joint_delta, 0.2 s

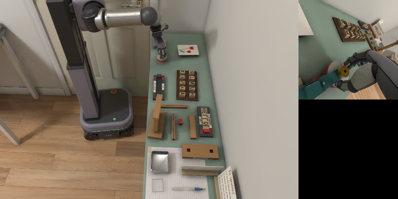R joints 102 17 49 104 80 86 -18, 441 -88 53, 0 0 -100, 27 -96 0, 38, tips 12 14 105, 20 64 105, 6 64 105, -8 34 55. Torso joints 802. Base. Camera 234 -1249 1075, 7 61 -79, 99 -11 0

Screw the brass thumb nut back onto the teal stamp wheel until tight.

R557546426638279380337499t500500500i500500500m500500500r500500500 T501 B500500500
